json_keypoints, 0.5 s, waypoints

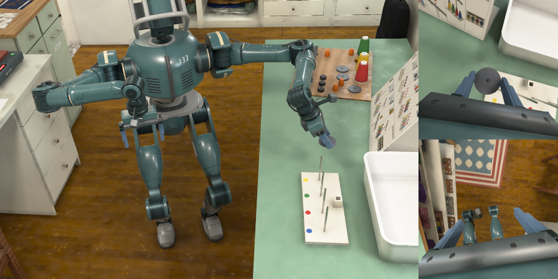R 392 -140 209, 0 0 -100, 0 -100 0, 110. L 519 466 156, 13 48 -86, 96 -28 -1, 55. Base. Camera 1617 -140 1168, -76 14 -63, 23 97 -7
{"right": {"points": [391.9, -139.7, 329.0, 392.0, -74.8, 209.0, 391.9, -204.8, 209.1]}, "left": {"points": [502.9, 407.6, 260.0, 554.7, 455.2, 155.8, 482.8, 476.3, 156.6]}, "base": [0.0, 0.0, 0.000]}

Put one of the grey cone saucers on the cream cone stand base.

{"right": {"points": [392.2, -139.8, 329.4, 392.1, -74.8, 209.4, 392.1, -204.8, 209.4]}, "left": {"points": [621.3, 335.4, 271.0, 672.8, 380.9, 167.3, 611.7, 404.5, 168.0]}, "base": [0.1, 0.0, 0.000]}
